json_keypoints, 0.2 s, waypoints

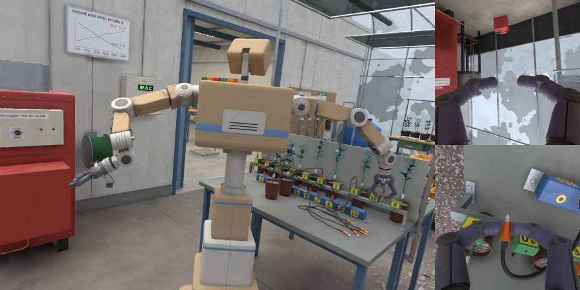R 33 -811 144, 12 -19 -97, 60 80 -8, 7, tips 0 -14 129, 0 10 129. L -276 679 212, -18 84 -51, -98 -21 0, 25, tips 0 21 130, 0 -20 131. Base. Camera -1376 177 625, 98 -6 -18, -4 -100 9
{"right": {"points": [18.3, -787.5, 261.0, 24.6, -821.6, 145.3, 41.0, -799.9, 143.0], "thumb": [0.0, -13.6, 128.8], "index": [0.0, 10.3, 129.2]}, "left": {"points": [-254.4, 578.0, 272.6, -298.3, 674.5, 212.0, -254.5, 683.9, 211.9], "thumb": [0.0, 21.0, 130.4], "index": [0.0, -20.4, 130.6]}, "base": [0.0, 0.0, 0.000]}

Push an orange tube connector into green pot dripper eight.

{"right": {"points": [19.0, -797.3, 261.8, 29.0, -845.6, 151.9, 44.9, -833.6, 149.9], "thumb": [0.0, -7.4, 126.7], "index": [0.0, -4.5, 117.4]}, "left": {"points": [-254.3, 578.0, 272.8, -298.5, 674.4, 212.1, -254.2, 683.9, 212.0], "thumb": [0.0, 21.1, 130.6], "index": [0.0, -21.1, 130.5]}, "base": [0.0, 0.0, -0.001]}
